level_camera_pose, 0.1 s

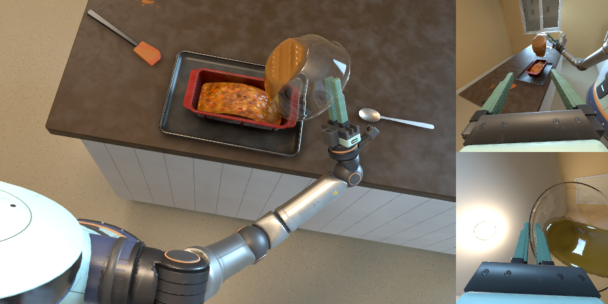R 271 808 476, -31 -71 64, -44 70 57, 10. L -420 760 427, 94 16 29, 29 3 -96, 80. Camera 1995, 6 93 36, 100 -6 0
R568702369469429564456570557010 L395690357594516529529503404080

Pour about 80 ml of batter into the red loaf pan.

R571704368478424561449562559000 L395690356
